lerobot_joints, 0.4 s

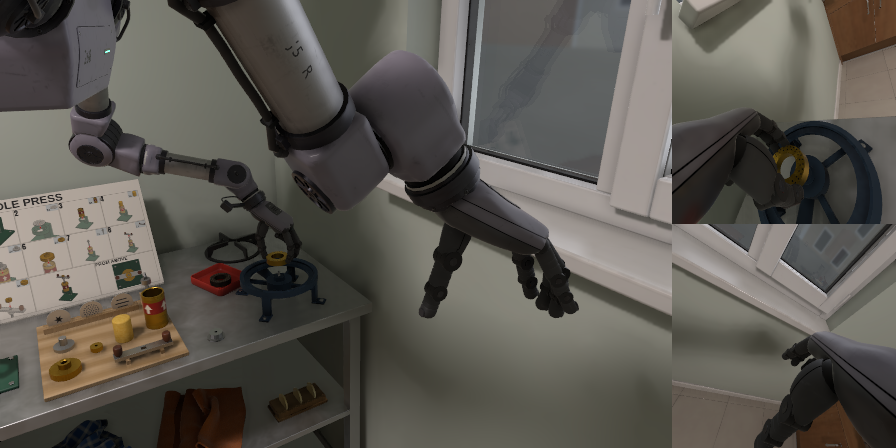R joints -46 118 119 14 -26 106, 487 -387 412, 0 0 -100, 100 0 0, 96, tips 15 -12 123, 26 105 124, 5 106 125, -16 106 122, -40 102 103. L joints -21 30 98 50 -44 -36, 340 384 121, 0 0 -100, -87 49 0, 51, tips 15 -13 124, 23 -79 125, 5 -79 125, -12 -42 56, -28 -39 51. Torso joints 722. Base. Camera 253 -793 674, 19 91 -37, 98 -21 -1
{"right_j1.pos": -46.1, "right_j2.pos": 118.4, "right_j3.pos": 118.9, "right_j4.pos": 13.9, "right_j5.pos": -26.3, "right_j6.pos": 106.0, "right_grip.pos": 100, "right_thumb_x.pos": 15.0, "right_thumb_y.pos": -12.1, "right_thumb_z.pos": 123.1, "right_index_x.pos": 25.9, "right_index_y.pos": 105.4, "right_index_z.pos": 124.4, "right_middle_x.pos": 5.0, "right_middle_y.pos": 106.3, "right_middle_z.pos": 125.3, "right_ring_x.pos": -16.1, "right_ring_y.pos": 106.2, "right_ring_z.pos": 121.7, "right_little_x.pos": -39.7, "right_little_y.pos": 102.0, "right_little_z.pos": 103.2, "left_j1.pos": -20.8, "left_j2.pos": 30.4, "left_j3.pos": 98.2, "left_j4.pos": 50.2, "left_j5.pos": -43.8, "left_j6.pos": -35.9, "left_grip.pos": 53, "left_thumb_x.pos": 15.2, "left_thumb_y.pos": -12.6, "left_thumb_z.pos": 124.3, "left_index_x.pos": 23.4, "left_index_y.pos": -78.6, "left_index_z.pos": 125.3, "left_middle_x.pos": 5.0, "left_middle_y.pos": -79.1, "left_middle_z.pos": 125.0, "left_ring_x.pos": -11.7, "left_ring_y.pos": -42.4, "left_ring_z.pos": 55.9, "left_little_x.pos": -27.5, "left_little_y.pos": -39.2, "left_little_z.pos": 51.2, "t1.pos": 722.4, "forward.pos": 0.0, "left.pos": 0.0, "turn_left.pos": 0.0}

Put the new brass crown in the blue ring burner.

{"right_j1.pos": -46.1, "right_j2.pos": 118.3, "right_j3.pos": 118.8, "right_j4.pos": 13.8, "right_j5.pos": -26.2, "right_j6.pos": 106.1, "right_grip.pos": 100, "right_thumb_x.pos": 15.0, "right_thumb_y.pos": -12.0, "right_thumb_z.pos": 123.1, "right_index_x.pos": 25.9, "right_index_y.pos": 105.4, "right_index_z.pos": 124.4, "right_middle_x.pos": 5.0, "right_middle_y.pos": 106.3, "right_middle_z.pos": 125.3, "right_ring_x.pos": -16.1, "right_ring_y.pos": 106.2, "right_ring_z.pos": 121.8, "right_little_x.pos": -39.7, "right_little_y.pos": 102.0, "right_little_z.pos": 103.2, "left_j1.pos": -19.9, "left_j2.pos": 29.5, "left_j3.pos": 97.0, "left_j4.pos": 51.1, "left_j5.pos": -44.7, "left_j6.pos": -38.2, "left_grip.pos": 38, "left_thumb_x.pos": 16.5, "left_thumb_y.pos": -27.8, "left_thumb_z.pos": 122.3, "left_index_x.pos": 22.4, "left_index_y.pos": -70.3, "left_index_z.pos": 124.3, "left_middle_x.pos": 5.0, "left_middle_y.pos": -72.0, "left_middle_z.pos": 123.2, "left_ring_x.pos": -11.6, "left_ring_y.pos": -42.5, "left_ring_z.pos": 55.8, "left_little_x.pos": -27.2, "left_little_y.pos": -38.9, "left_little_z.pos": 52.0, "t1.pos": 722.5, "forward.pos": 0.2, "left.pos": 0.1, "turn_left.pos": 0.0}
